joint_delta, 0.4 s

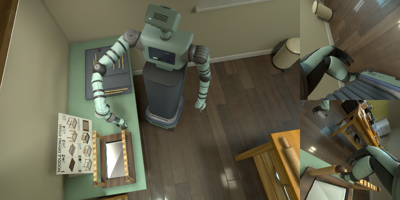R joints 76 41 -70 61 139 -74 -59, 577 -110 1069, 20 3 -98, -17 98 0, 30, tips 13 18 105, 18 60 105, 3 61 105. L joints -12 16 -10 47 38 -69 148, 40 354 555, 5 -40 -91, 79 -55 28, 30, tips 13 -18 104, 17 -61 105, 3 -60 105. Torso joints 369. Base. Camera 824 275 2300, -36 -20 -91, -36 93 -6

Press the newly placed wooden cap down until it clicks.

R527389529278587296549487t500507500i500492500m500493500 L502499499495499504499499t500500500 T501 B500500500
